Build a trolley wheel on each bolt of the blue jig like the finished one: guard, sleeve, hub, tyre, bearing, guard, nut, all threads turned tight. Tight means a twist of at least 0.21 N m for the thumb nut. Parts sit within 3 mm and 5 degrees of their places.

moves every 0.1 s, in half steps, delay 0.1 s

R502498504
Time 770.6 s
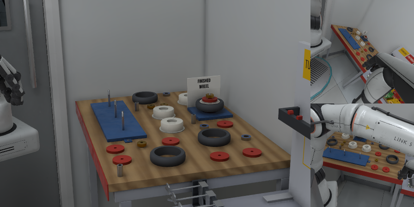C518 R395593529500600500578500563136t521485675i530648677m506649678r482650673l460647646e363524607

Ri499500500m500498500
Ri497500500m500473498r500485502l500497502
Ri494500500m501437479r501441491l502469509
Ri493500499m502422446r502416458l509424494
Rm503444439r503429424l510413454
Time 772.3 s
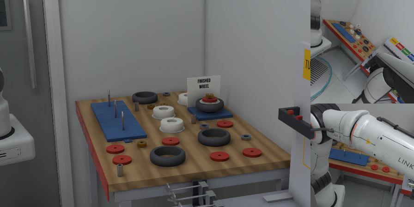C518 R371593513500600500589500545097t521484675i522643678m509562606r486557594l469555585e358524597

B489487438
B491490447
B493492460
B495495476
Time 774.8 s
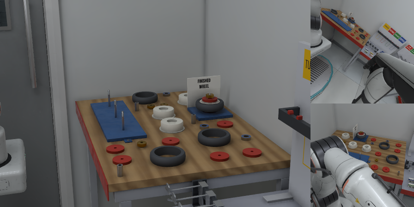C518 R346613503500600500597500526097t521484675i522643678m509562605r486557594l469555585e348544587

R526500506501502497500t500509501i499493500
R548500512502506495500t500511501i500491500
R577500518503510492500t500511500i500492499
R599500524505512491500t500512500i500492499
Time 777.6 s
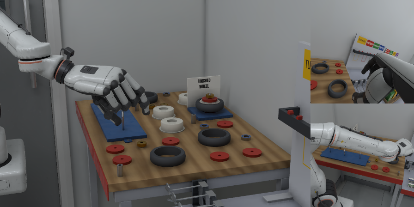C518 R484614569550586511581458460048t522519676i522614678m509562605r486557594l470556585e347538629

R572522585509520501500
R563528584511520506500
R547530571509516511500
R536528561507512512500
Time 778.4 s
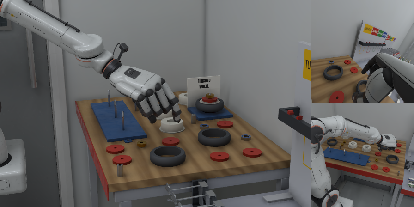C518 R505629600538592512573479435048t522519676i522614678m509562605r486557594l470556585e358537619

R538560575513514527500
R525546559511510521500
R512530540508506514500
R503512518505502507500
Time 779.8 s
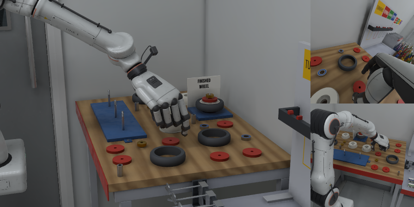C518 R512642616520596519568500426048t522519676i522614678m509562605r486557594l470556585e379539620

R493504499
R488512496
R490522496
R497526499
R498526501
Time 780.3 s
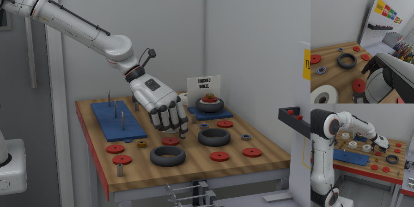C518 R510645615520596519568500426048t522519676i522614678m509562605r486557594l470556585e379539620

R498520501
R497510499
hold
hold
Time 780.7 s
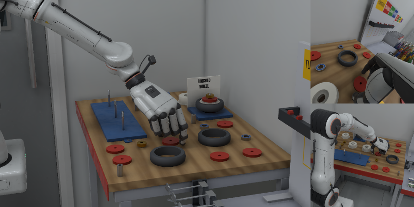C518 R510649615520596519568500426048t522519676i522614678m509562605r486557594l470556585e381539620

hold
R500500500
R500502500
R500504500
R497504499
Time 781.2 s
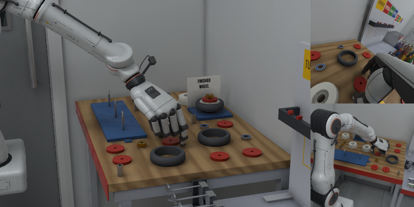C518 R510650615520596519568500426048t522519676i522614678m509562605r486557594l470556585e381540620

R497498499
hold
hold
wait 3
R498496501499502498500t500501499i500496495
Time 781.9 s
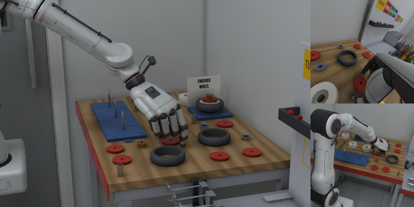C518 R510650615520596519568500426048t522519676i522614678m509562605r486557594l470556585e381540620

R496494502t500507492i500491485
Rt501511482i501490481
Ri500497491
R498500501t500502492i501499494
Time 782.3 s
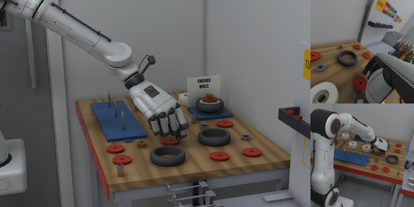C518 R510649616521596518567499426032t523529664i522603661m509562605r486557594l470556585e380539620

R498504501t501505494i501495496
R497510499t500501497i501498497
R499514498
R499516498
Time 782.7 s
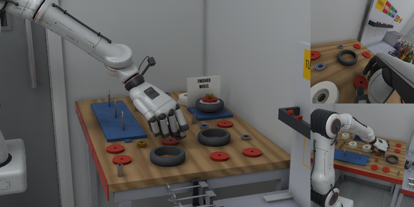C518 R510651616521596518567499426028t523532656i523600657m509562605r486557594l470556585e381540620

R498514501
R498510501
R500504500
R499502498
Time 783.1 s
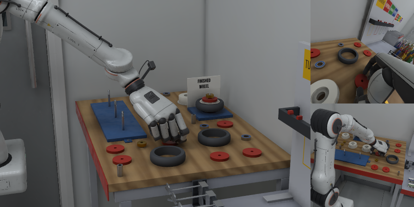C518 R510654616521596518567500426030t523531656i523602658m509562605r486557594l470556585e383540620

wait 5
R498498501
hold
R498498501
hold
hold
Rt501505498i500496498
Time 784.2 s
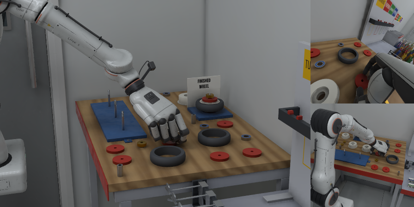C518 R510654616521596518567499426026t523533655i523600657m509562605r486557594l470556585e383540620

hold
Rt501504499
Rt499499501
Rt500502500i501495498m500500497r500500497l500500498
Rt500506499i501492497m500499495r500500496l501500496
R498490501t501508498i502491497r500500496
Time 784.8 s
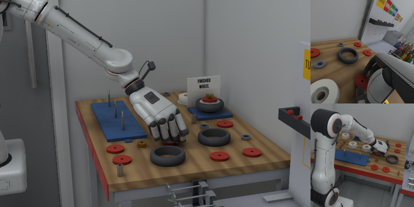C518 R510654616521596518567499426026t523533656i524599656m509562604r486557592l470556584e383540620

R494474502500502500500m500500495r500500496l501501496
R479454507500510500500t500509497m500500495r500500496l501501496
R456440514500518500500t501509497r500500496
R434440523500524500500m501500496r499501496l500501497
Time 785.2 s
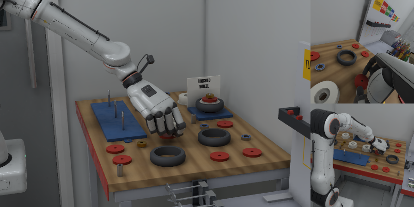C518 R507647617522596517563499422026t523533656i524598656m509562597r486557587l470557578e379539620

R418448527500526500500m501500496r499501496l500501497
R410462529501528502500
R408470529501528502500m500501496r500501497l500501497
R409476531500528504500
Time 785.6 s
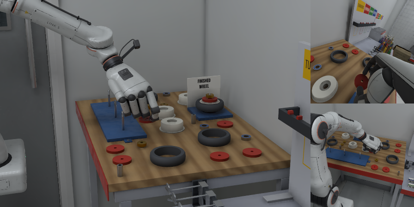C518 R489637622527596513546499411026t523533656i524598656m510561593r486557583l470558575e363537619

R413482530500526504500
R428488525502522504500i500492498m500502498r500502498l500501498
R450494516502516504500
R471496508502508504500
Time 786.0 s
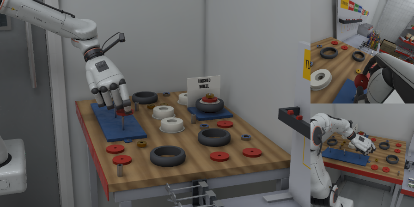C518 R473633628529596508529499404027t524533656i524598656m509564590r486559580l469559573e352537616

R488500503r499502499
hold
hold
hold
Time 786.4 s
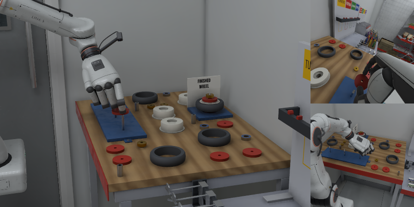C518 R470633629527596507527500404027t524533656i524598657m509564589r486561579l469559572e351537615

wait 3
R499502498
hold
R500500500
hold
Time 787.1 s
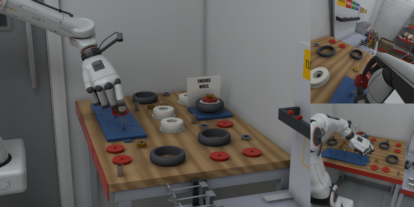C518 R470633628527596507527500404027t524533656i524598657m509564589r486561579l469559572e351537615

R501498502
R502500516
R503500533
R504502542
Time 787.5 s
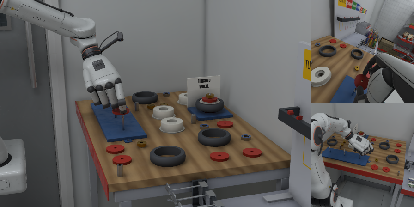C518 R471633631527596507527500404027t524533656i524598657m509564589r486561579l469559572e352537615

R505502539
R503506523500500500500
R500506506
R500508500
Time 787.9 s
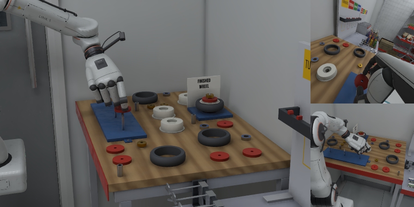C518 R471634638527596506526499404027t524533656i524598657m509564589r486561579l469559572e357537617

R499512498
R499528498
R497544499t500509496
R500554500
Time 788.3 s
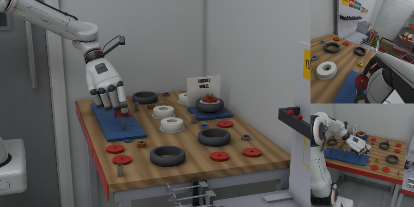C518 R471639638527596507527499404027t524533656i523598657m509564589r486561579l469559572e358537618

R500556500
R499546498
R499530498
R497514499
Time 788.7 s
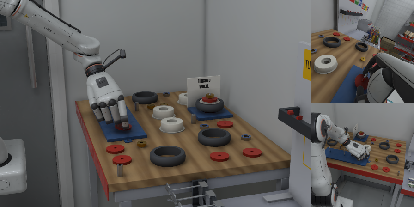C518 R471650638527596507527499404027t523533655i523599657m509564589r486561579l469559572e363537621

hold
hold
hold
Rt501504499i501495499
R499496498500498500500t499500500i500499500
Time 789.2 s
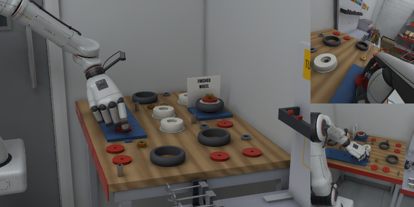C518 R471651638527596507527499404027t523533655i523599657m509564589r486561579l469559572e364537621

R499478498t500499500i500501500
R499458498t500498500i500502500
R500442500t500497501i500503500
R501438497500498500500t499498502i499503501m500498507r500499502l500499502
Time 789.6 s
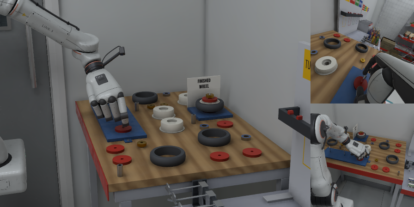C518 R471645638527596507528499404029t523532655i523600657m509564589r486561579l469559572e361537620

R501436487500492500500m500499508r500497509l501497508
R501446471500486500500t500500501m500499508r500498506l501498506
R502464447500476500500m499500508r500499504l501498508
R502484426500468500500m499499507r500497505l501499506
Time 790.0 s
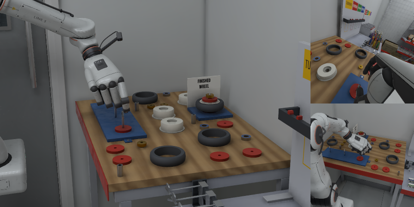C518 R472633634527596510536500407031t523530657i523602658m509563597r486558586l469557578e353537615

R501498415501464502500m500499506
R502504417500462500500r500498504
R503508419500464500500m500500502r500500502l501500501
R501510424499466498500r500501502
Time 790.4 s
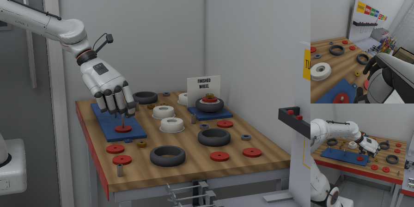C518 R472633617521596517560501420030t523530657i523602658m509562605r486556591l470556584e339539615

R502510432499470498500r500501502
R500510444499476498500r500501502
R502510452497480499500
R502510452497482499500
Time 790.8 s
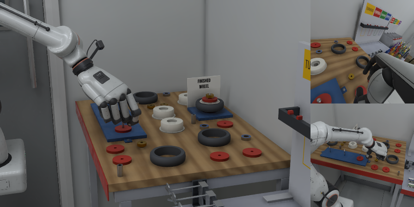C518 R473635604517596522576501435031t523530657i523602658m509562605r486557593l470556584e337540621

R502510454499482498500
R502512454499480498500
R501514456500480500500
R501514456500480500500
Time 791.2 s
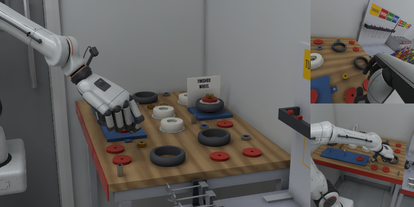C518 R473637594514596524585501447031t523530657i523602658m509562605r486557594l470556584e342539624

R501518456499480498500
R502522454499478498500
R502524458499480498500
R502524469499482498500
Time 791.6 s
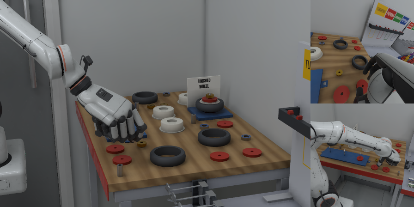C518 R474641584510596526592500461031t523530657i523602658m509562605r486557594l470556584e352537622

R501522482498488501500
R501512491
R497502499499500498500
hold
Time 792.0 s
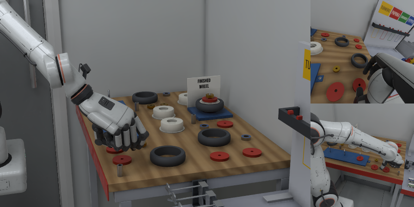C518 R474645581508596526595500468031t523530657i523602658m509562605r486557594l470556584e359537619

hold
hold
R500510500
R500522500
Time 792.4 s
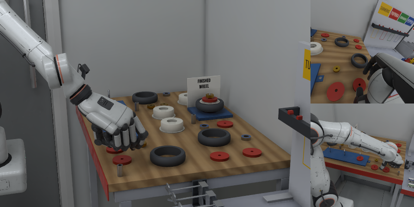C518 R474645581509596526595500468031t523530657i523602658m509562605r486557594l470556584e358537619

R498534501501500502500
R498536501
R499528498
R497518499
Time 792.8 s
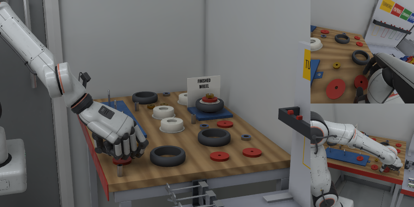C518 R474652581508596526595501468031t523530657i523602658m509562605r486557594l470556584e362537617

R498508501
hold
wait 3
Rt501503498i501497498
Rt501505498i501495498
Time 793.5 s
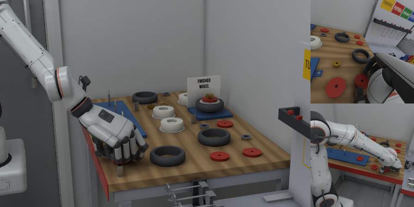C518 R473654581508596526595501468031t523530657i523602658m509562605r486557594l470556584e363537616

hold
Ri500495500
Rt499500501i500498499
Rt499503500i501494498m500500497r500501497l500500497
